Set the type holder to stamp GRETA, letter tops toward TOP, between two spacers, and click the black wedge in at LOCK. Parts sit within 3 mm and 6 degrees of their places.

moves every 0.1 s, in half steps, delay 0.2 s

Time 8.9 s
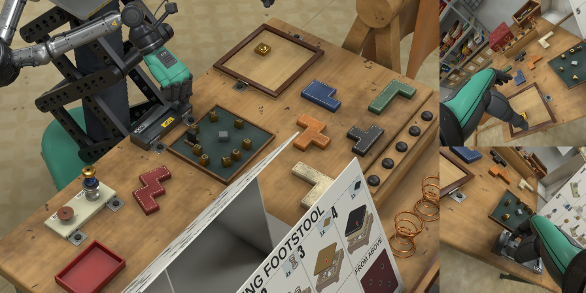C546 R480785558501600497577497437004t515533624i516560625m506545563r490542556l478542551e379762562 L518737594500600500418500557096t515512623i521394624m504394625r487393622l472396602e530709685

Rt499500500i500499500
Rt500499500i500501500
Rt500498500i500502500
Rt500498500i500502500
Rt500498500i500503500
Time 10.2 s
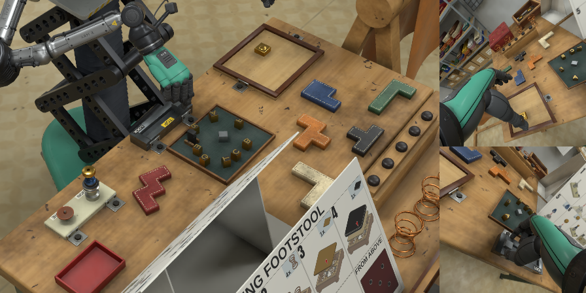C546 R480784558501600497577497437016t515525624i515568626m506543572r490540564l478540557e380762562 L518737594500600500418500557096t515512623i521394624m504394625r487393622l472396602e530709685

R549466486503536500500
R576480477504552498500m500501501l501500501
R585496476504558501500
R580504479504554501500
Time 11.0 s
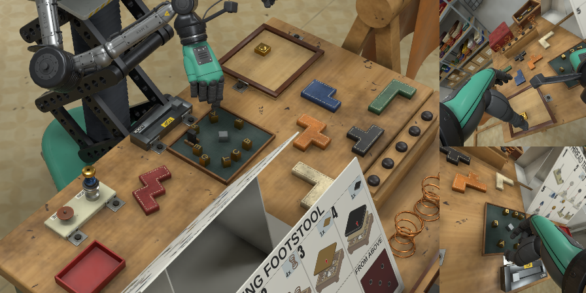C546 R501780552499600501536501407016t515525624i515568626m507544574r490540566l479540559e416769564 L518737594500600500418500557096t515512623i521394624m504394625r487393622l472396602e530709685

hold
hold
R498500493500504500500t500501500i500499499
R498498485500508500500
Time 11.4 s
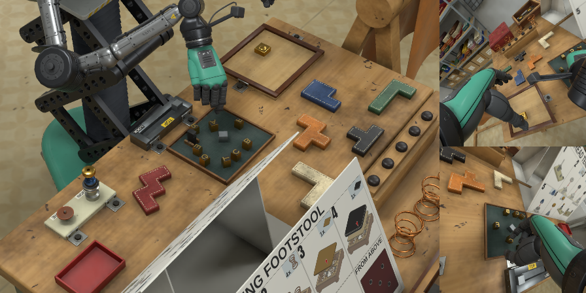C546 R502781552499600500536501407016t515525624i515568626m507544574r490540566l479540559e416769564 L518737594500600500418500557096t515512623i521394624m504394625r487393622l472396602e530709685

R498498473499514499500i500499500
R497498465499518499500
R497498468500516500500
R498498479500510500500
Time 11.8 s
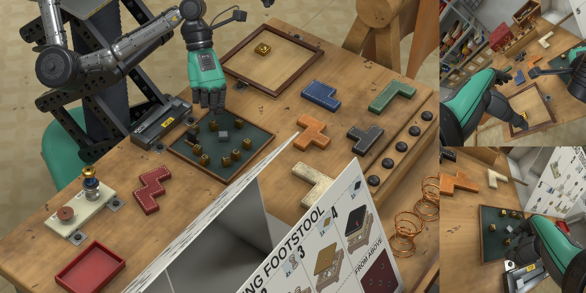C546 R501781546500600500526500403015t515526624i515567625m507544574r490540566l479540559e416768564 L518737594500600500418500557096t515512623i521394624m504394625r487393622l472396602e530709685

R498498490500506500500
hold
hold
hold
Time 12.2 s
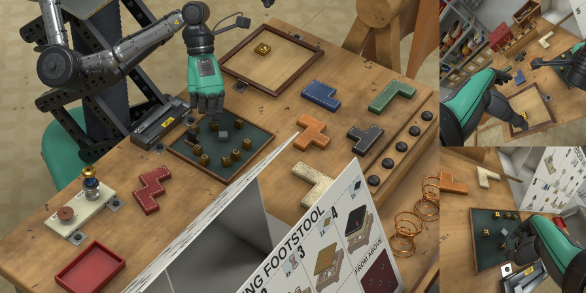C546 R501780544500600500522500403015t515526624i515567626m507544574r490540566l479540559e417768564 L518737594500600500418500557096t515512623i521394624m504394625r487393622l472396602e530709685

R500514500499502501500
R500528500
R500534503500502500500
R499528501
R500520500
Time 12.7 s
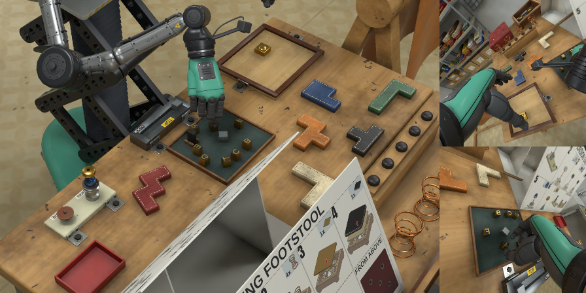C546 R501786544499600500521500402015t515526624i515567626m507544574r490540566l479540559e416769565 L518737594500600500418500557096t515512623i521394624m504394625r487393622l472396602e530709685

R500514500e494498497
hold
hold
hold
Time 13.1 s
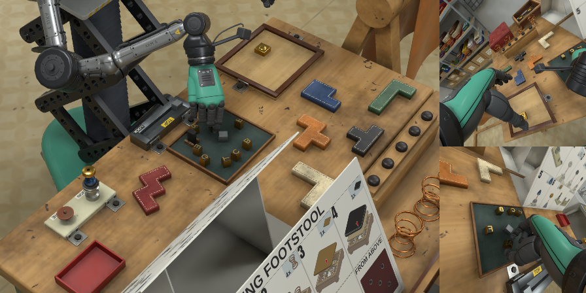C546 R501788544499600500521500402015t515526624i515567626m507544574r490540566l479540559e415770565 L518737594500600500418500557096t515512623i521394624m504394625r487393622l472396602e530709685

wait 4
Rt500504500i500495500
hold
Ri500494500
Rt500504500i501495500
hold
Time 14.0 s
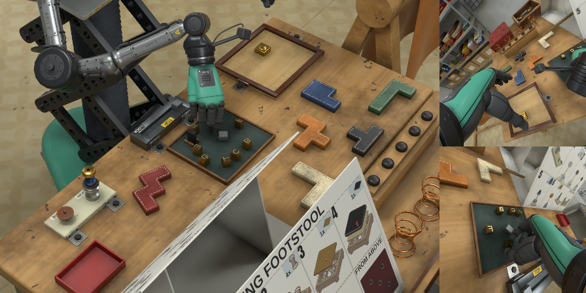C546 R501788544499600500521500402009t515529624i515563626m507544574r490540566l479540559e415770565 L518737594500600500418500557096t515512623i521394624m504394625r487393622l472396602e530709685

Rt500503500
Rt500502499i500495498
Rt500507498i501490497m500500498r500501498l500500498
Rt501513496i502485495m500500497r500500497
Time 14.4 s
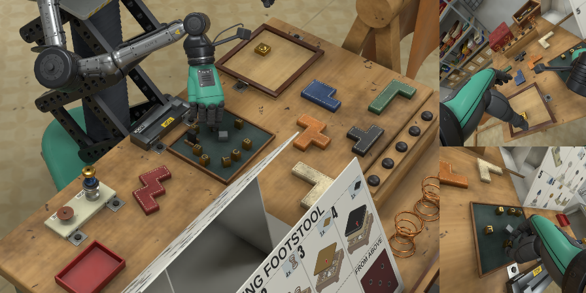C546 R501788544499600500521500402006t515531624i516560625m507544574r490540566l479540559e415770565 L518737594500600500418500557096t515512623i521394624m504394625r487393622l472396602e530709685

Rt501514496m500500497l500500497
R500492500t501515496m500500497r500500497
R500482500m500500497r500500497l501501498
R496462502500498500500m500500497l501501498
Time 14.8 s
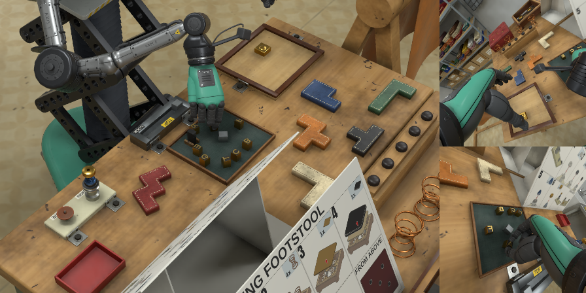C546 R501787544500600500521500402005t515532624i516559625m507544570r490540562l479540556e415770565 L518737594500600500418500557096t515512623i521394624m504394625r487393622l472396602e530709685

R487444505500492500500i502486495m500500497r500500497l501501498
R465442511500478500500
R433460522500458500500m500500497r500501497l500500498
R410482529500444500500
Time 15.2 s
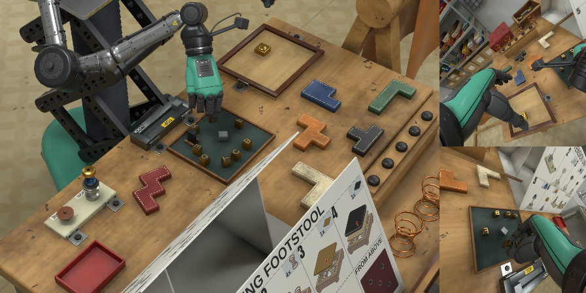C546 R498778545500600500528500404005t515532624i516559625m507544567r490540560l479541554e414767563 L518737594500600500418500557096t515512623i521394624m504394625r487393622l472396602e530709685

R405494532500440500500m500500497r500501498l500500498
R420506530500448500500
R443518523501462501500e395466504
R467524515501476501500m500501498r500501499l500501499e432474505
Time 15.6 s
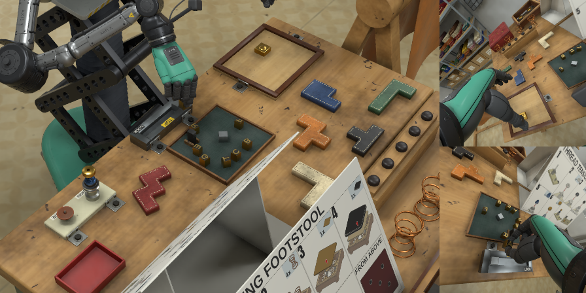C546 R481777551500600499561499421005t515532624i516559625m507544564r490541557l479541552e388764561 L517737594500600500418500557096t515512623i521394624m504394625r487393622l472396602e530709685

R486522506
R496516502
R500508500r499501499
R500502500
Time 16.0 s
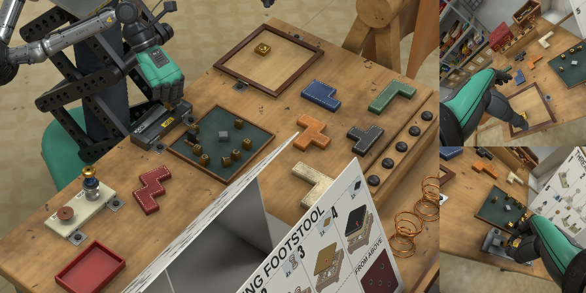C546 R476781553500600500569500428005t515532624i516559625m507545562r490542556l478542551e378761562 L518737594500600500418500557096t515512623i521394624m504394625r487393622l472396602e530710685

hold
hold
R501504501500496500500
R503508503500492500500
R502510504500492500500
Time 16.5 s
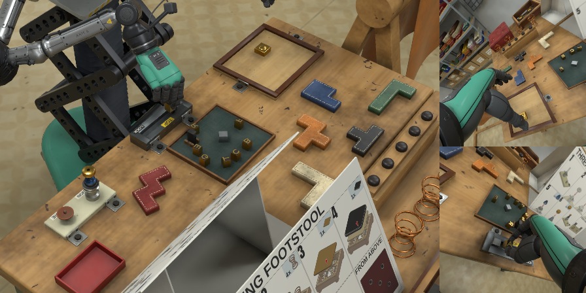C546 R476782553500600500569500428005t515532624i516559625m507545562r490542556l478542551e378761562 L518737594500600500418500557096t515512623i521394624m504394625r487393622l472396602e530709685

R502508504
R502506504
R503506503
hold
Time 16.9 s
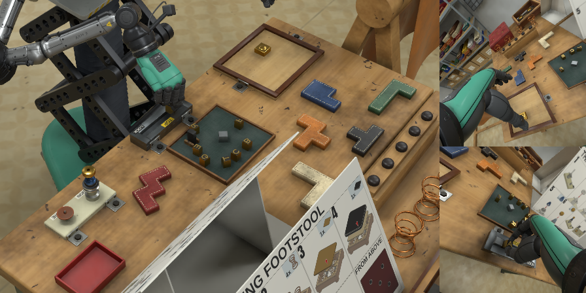C546 R477784553500600500572500431005t515532624i516559625m507545562r490542556l478542551e377761562 L518737594500600500418500557096t515512623i521394624m504394625r487393622l472396602e530709685

R501502501
hold
hold
hold
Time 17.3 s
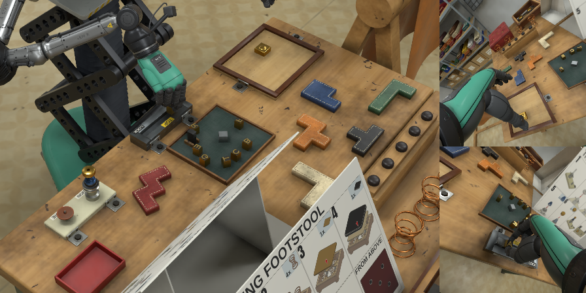C546 R477784554500600500572500431005t515532624i516559625m507545562r490542556l478542551e378761562 L518737594500600500418500557096t515512623i521394624m504394625r487393622l472396602e530709685

R500502500t501507498i501493498
R500506500t500501500i500499500
Rt500499500i500501500
Rt500498500i500501500
Rt500498500i500502500
R499498501t500498500i499503500
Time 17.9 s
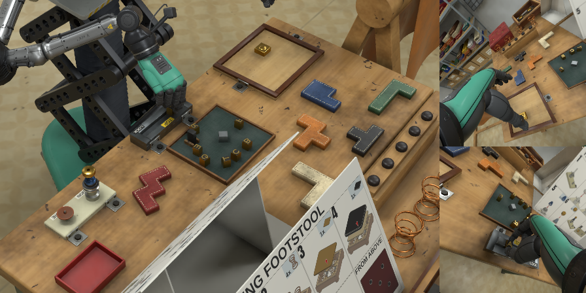C546 R477785554500600500572500431008t515530625i516560626m507545562r490542556l478542551e377762563 L518737594500600500418500557096t515512623i521394624m504394625r487393622l472396602e530709685

R499488501t500496500i499506500m500499504r500500503l500499503
R503476497500502500500t500497500r500499503
R516464482500508500500t500499500m500499508r500498507l501498506
R533462462500514500500m499500505r500500504l500499503
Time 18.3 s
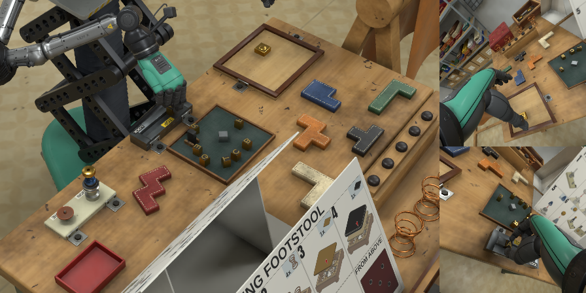C546 R477784554500600500572500431013t515527625i515565626m507545564r490542557l478541552e378761562 L518737594500600500418500557096t515512623i521394624m504394625r487393622l472396602e530709685

R550472440500520500500m499500504r500499503l500500503
R562486424500526500500m500500502r500500502l500500502
R569496417500530500500m500500502
R571498415500530500500m500500502r500500502
